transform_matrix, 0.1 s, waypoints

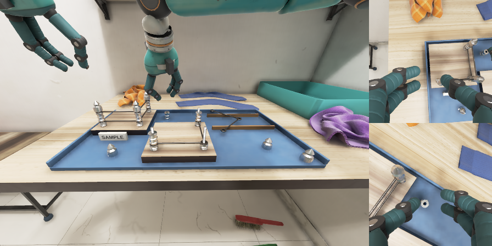R 596 59 100, 50 6 -86, 53 -81 25, 29, tips 0 -24 145, 12 22 146, -12 23 147. L 520 257 195, 45 -5 -89, -11 -99 0, 29, tips 0 23 145, 12 -23 147, -12 -22 146. Base. Head -1 28. Camera 193 -1 202, 89 -1 -46, -1 -100 0
right matrix: 0.689 0.526 0.499 0.596 0.577 -0.815 0.062 0.059 0.439 0.245 -0.864 0.100; gripper: 0.029; thumb: 0.000 -0.024 0.145; index: 0.012 0.022 0.146; middle: -0.012 0.023 0.147
left matrix: 0.886 -0.113 0.450 0.520 -0.101 -0.994 -0.050 0.257 0.453 -0.001 -0.892 0.195; gripper: 0.029; thumb: 0.000 0.023 0.145; index: 0.012 -0.023 0.147; middle: -0.012 -0.022 0.146
base: 0.000 0.000 0.000
head: -0.013 0.481

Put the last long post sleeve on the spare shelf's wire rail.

right matrix: 0.690 0.526 0.497 0.596 0.577 -0.814 0.061 0.059 0.437 0.245 -0.865 0.060; middle: -0.012 0.022 0.147
left matrix: 0.885 -0.113 0.451 0.519 -0.100 -0.994 -0.053 0.257 0.454 0.002 -0.891 0.194; middle: -0.012 -0.022 0.147
head: -0.012 0.479
